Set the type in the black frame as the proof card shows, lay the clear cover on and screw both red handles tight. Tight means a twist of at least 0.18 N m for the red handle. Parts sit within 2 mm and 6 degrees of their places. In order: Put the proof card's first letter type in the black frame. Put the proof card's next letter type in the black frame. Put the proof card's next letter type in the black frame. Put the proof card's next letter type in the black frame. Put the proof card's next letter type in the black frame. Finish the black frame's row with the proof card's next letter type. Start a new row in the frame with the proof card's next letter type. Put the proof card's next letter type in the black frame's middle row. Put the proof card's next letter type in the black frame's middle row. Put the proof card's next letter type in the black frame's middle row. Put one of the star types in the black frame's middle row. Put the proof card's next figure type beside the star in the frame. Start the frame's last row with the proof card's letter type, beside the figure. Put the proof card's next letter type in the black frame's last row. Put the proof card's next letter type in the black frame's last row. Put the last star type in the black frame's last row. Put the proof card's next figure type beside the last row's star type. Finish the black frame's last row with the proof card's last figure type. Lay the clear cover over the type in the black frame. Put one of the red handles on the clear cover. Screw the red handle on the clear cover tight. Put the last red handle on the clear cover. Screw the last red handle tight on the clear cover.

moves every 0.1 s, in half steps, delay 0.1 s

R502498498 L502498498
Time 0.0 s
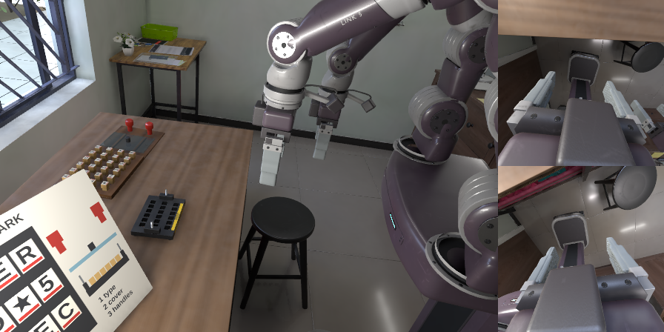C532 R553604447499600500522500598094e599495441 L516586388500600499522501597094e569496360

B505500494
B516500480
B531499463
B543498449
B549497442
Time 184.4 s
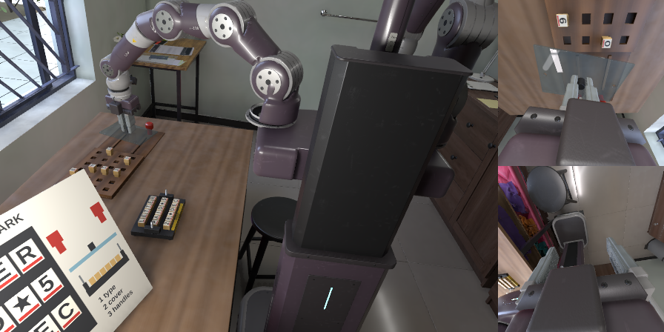C532 R614596506500600501600500491094e614487461 L411641510506599513409500542015e456540481

L551498402498538500500
L552498400498538500500
L552498400498538498500
L549498401498538498500
L549498401498538500500
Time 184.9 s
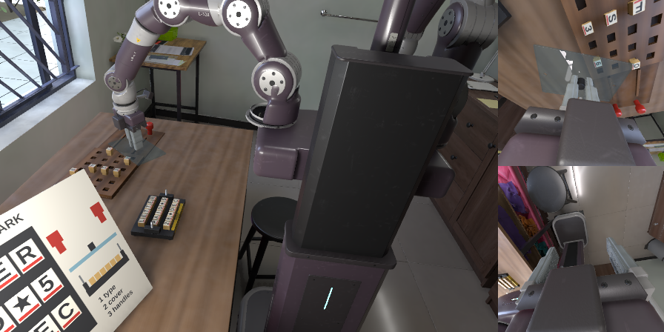C532 R614596506500600501600500491094e614487461 L425641484510599511430499572015e460530467

L552498400498538500500
L552498400498538500500
L551498402498540498500
L549498401496538497500
L549498401496538499500
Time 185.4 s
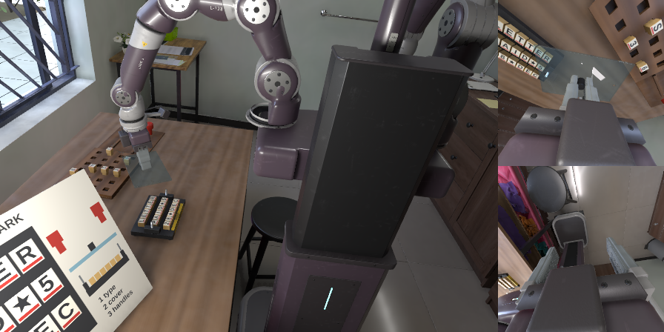C532 R614596506500600501600500491094e614487461 L437640460513599507457499590015e464525456

L549498403498538500500
L545500411498540500500
L539504422498540500500
L532510439498536500500
L524520458496534499500
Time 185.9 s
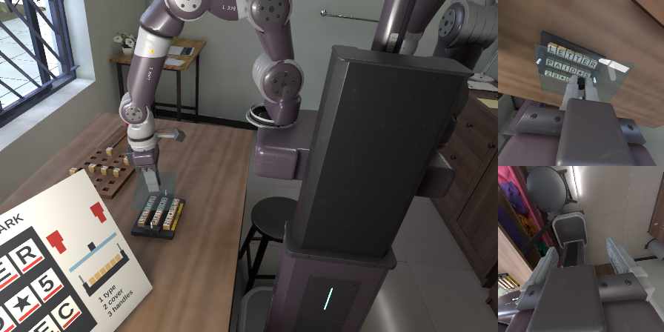C532 R614596506500600501600500491094e614487461 L449642435514599501495499600015e469522441

L513524474496526499500
L507516487498514500500
L505508495500508500500
hold
L502500500
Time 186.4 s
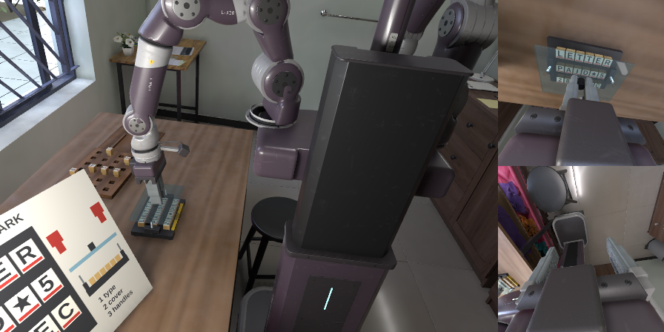C532 R614596506500600501600500491094e614487461 L451646432515599498509500600015e468525439

hold
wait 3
L504500501
hold
L502502500
L502506500500498502500
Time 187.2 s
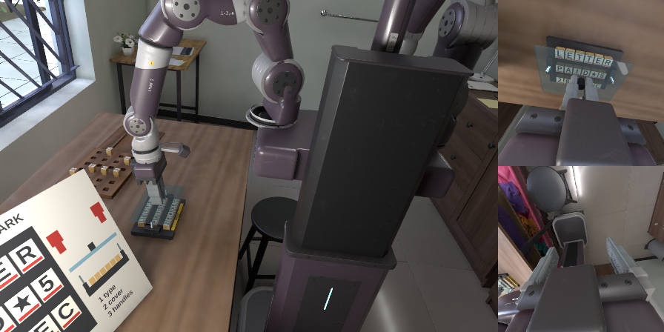C532 R614596506500600501600500491094e614487461 L451647432515599498509501600015e468526439

L502508500
L502510500500500500500
L502514500
L502514500
L502512500
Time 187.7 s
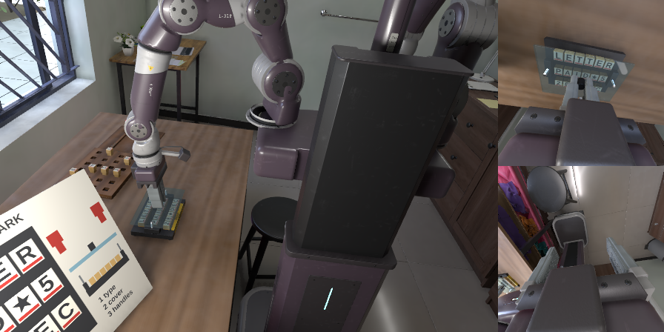C532 R614596506500600501600500491094e614487461 L451650432514599498508501600015e466528438

L502510500
L502506500
hold
L502500500
hold
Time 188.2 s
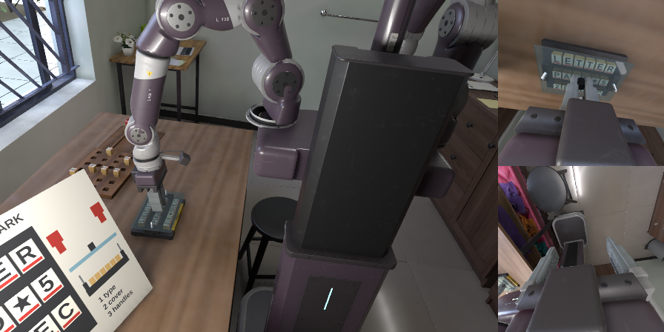C532 R614596506500600501600500491094e614487461 L451652432514599498508501600015e465530438

hold
L502500500500500500515
hold
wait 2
L502492500
L502480500
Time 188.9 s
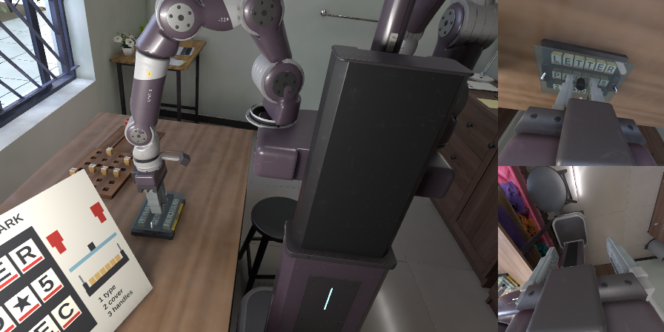C532 R614596506500600501600500491094e614487461 L451653432514599498508501600030e465531438

L500470500
L500466502
L498472510500500500514
L491486527
L480496549500502502500
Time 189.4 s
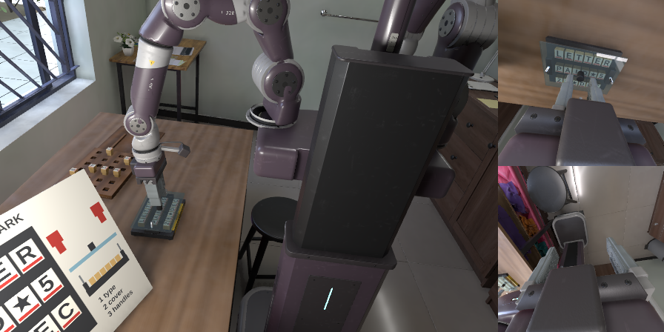C532 R614596506500600501600500491094e614487461 L451646433514599498508501600032e468525440

L470500572501504506500
L463498589502504509500
L459498598502506511500
L456500602504508513500
L456500602505510515500
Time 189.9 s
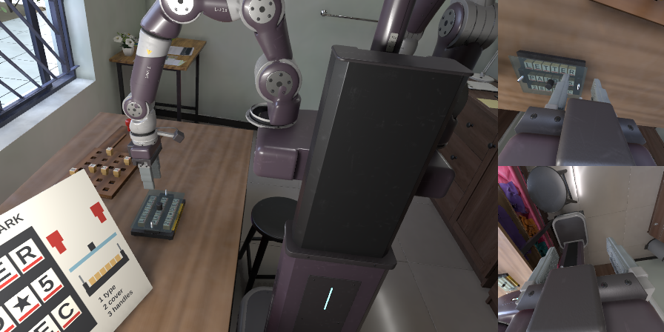C532 R614596506500600501600500491094e614487460 L442645452509600497512502599044e465525453

L456498602505510517500
L456498604505510517500
L456498604505510515500
L456498604505510515500
L456498604505510515500
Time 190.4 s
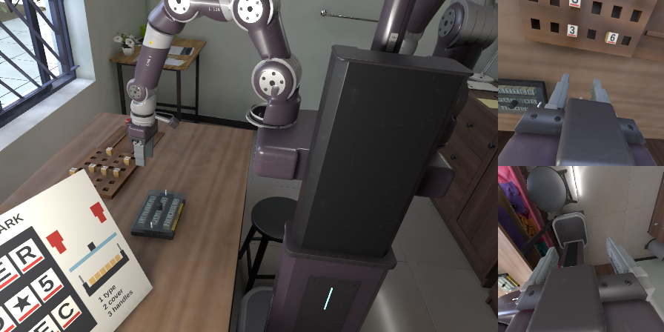C532 R614596506500600501600500491094e614487460 L429646480495600500521502598044e465528470

L456498604507510516500
L454496603507508516500
L456496602507510516500
L456496602507510516500
L456498604507510516500
